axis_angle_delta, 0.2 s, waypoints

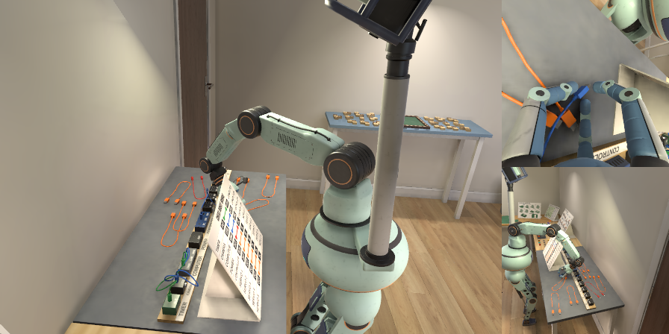R 335 -282 27, -58 39 -71, 26 92 30, 27, tips 0 -22 147, 18 11 147, -19 11 147. Base. Camera 216 1048 843, 6 -91 -41, -100 -8 4

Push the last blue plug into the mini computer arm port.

position: 0.0 0.0 -0.8; rotation: -0.31 -0.08 -0.95 1.0; thumb: 0.0 -0.1 0.0; index: 0.0 0.0 0.0; middle: -0.1 0.1 0.0
base: 0.0 0.0 0.0
